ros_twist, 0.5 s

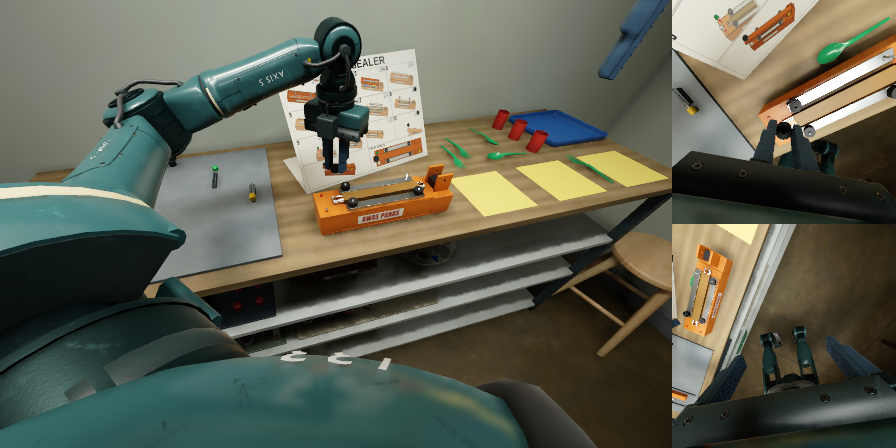R 412 -65 384, 0 0 -100, 0 -100 0, 110. L 476 307 142, -1 1 -100, 13 -99 -1, 21. Base. Head 34 46. Camera 96 46 438, 57 39 -72, 57 -82 0

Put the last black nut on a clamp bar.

right_twist: {linear: {x: 0.000, y: 0.000, z: 0.000}, angular: {x: 0.00, y: 0.00, z: 0.00}}
right_gripper: {position: 0.110}
left_twist: {linear: {x: 0.184, y: -0.151, z: -0.002}, angular: {x: 0.01, y: 0.00, z: 0.26}}
left_gripper: {position: 0.000}
cmd_vel: {linear: {x: 0.000, y: 0.000}, angular: {z: 0.000}}
head: {pan: 0.00, tilt: 0.00}
